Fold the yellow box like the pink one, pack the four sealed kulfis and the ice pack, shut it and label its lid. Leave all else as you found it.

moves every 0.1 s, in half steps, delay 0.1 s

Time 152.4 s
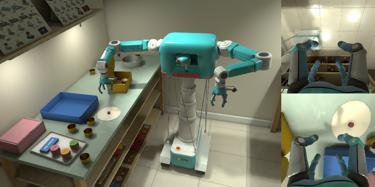C531 R409740650500600500415500448068t500459623i540500623m500540623r460500623e429678720 L603731575500600500541500409068t500541623i541500623m500460623r460500623e672673595

B571500498
B572499498
B573499498
B574499500
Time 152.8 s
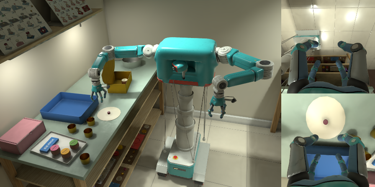C531 R399740622500600500414500448068t500459623i540500623m500540623r460500623e419678692 L592731546500600500541500409068t500541623i541500623m500460623r460500623e662673566

B573499502
B572500502
B571500501
B568500501
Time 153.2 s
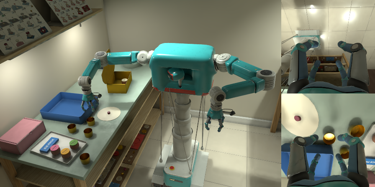C531 R388740593500600500414500449068t500459623i540500623m500540623r460500623e408678663 L581731516500600500540500409068t500541623i541500623m500460623r460500623e651673536

B565500501
B562500501
B558500501
B553500501
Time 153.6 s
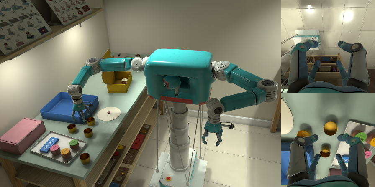C531 R379740567500600500414500449068t500459623i540500623m500540623r460500623e399678636 L572731490500600500540500409068t500541623i541500623m500460623r460500623e642673510

B547500501
B541500501
B535500500
B529500500
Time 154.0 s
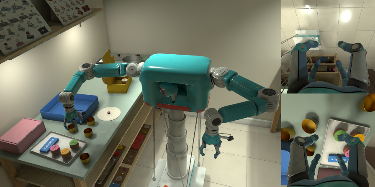C531 R371740547500600500414500449068t500459623i540500623m500540623r460500623e392678617 L564731470500600500540500409068t500541623i541500623m500460623r460500623e634673490

B523500500
B516500500
B508500500
hold
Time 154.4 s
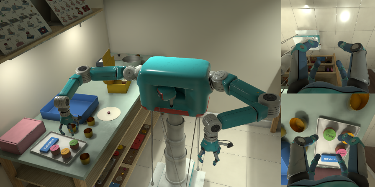C531 R368740538500600500414500449068t500459623i540500623m500540623r460500623e388678607 L561731461500600500540500409068t500541623i541500623m500460623r460500623e631673481

hold
hold
hold
hold
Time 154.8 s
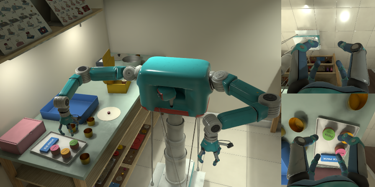C531 R368740537500600500414500448068t500459623i540500623m500540623r460500623e388678607 L561731460500600500540500409068t500541623i541500623m500460623r460500623e631673480

hold
R503520501500510500500
R503548498500520500500
R502568496500522500500
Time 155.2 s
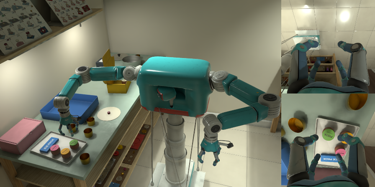C531 R368741537500600500413500451068t500459623i540500623m500540623r460500623e388679606 L561731460500600500540500409068t500541623i541500623m500460623r460500623e631673480

R501574497498520501500
R502574499498514501500
R503570501
R500556500
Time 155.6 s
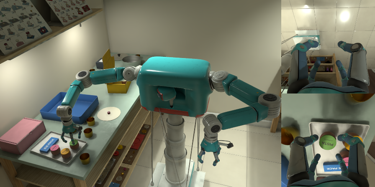C531 R368757536500600500407500463068t500459623i540500623m500540623r460500623e388687605 L561731460500600500540500409068t500541623i541500623m500460623r460500623e631673480

R501542502
R501520502
hold
hold
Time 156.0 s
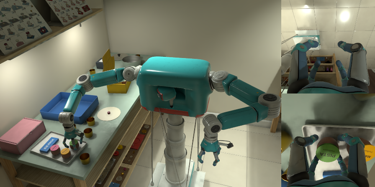C531 R369767537500600500407500464068t500459623i540500623m500540623r460500623e389693603 L561731460500600500540500409068t500541623i541500623m500460623r460500623e631673480

hold
hold
R500496500
R499496498
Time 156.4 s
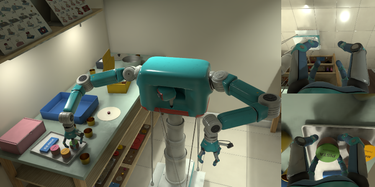C531 R369767536500600500407500464068t500459623i540500623m500540623r460500623e389693603 L561731460500600500540500409068t500541623i541500623m500460623r460500623e631673480

hold
hold
hold
Rt500505500i495500500m500495500r505500500
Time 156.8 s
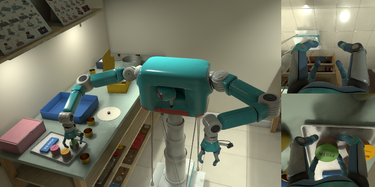C531 R368767536500600500407500464068t500459623i540500623m500540623r460500623e389693603 L561731460500600500540500409068t500541623i541500623m500460623r460500623e631673480

hold
Rt500505500i495500500m500495500r505500500
Rt500505500i495500500m500495500r505500500
Rt500505500i495500500m500494500r505500500
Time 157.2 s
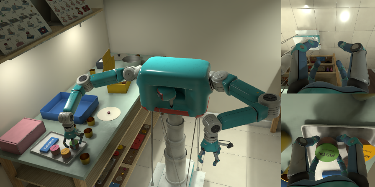C531 R368767536500600500407500464059t500464623i536500623m500536623r463500623e389693603 L561731460500600500540500409068t500541623i541500623m500460623r460500623e631673480

Rt500499500i495500500m500494500r499500500
Rt500501500i499500500m500498500r502500500
Rt500507498i493500498m500492497r509500498
Rt500512497i487500496m500486496r516500496
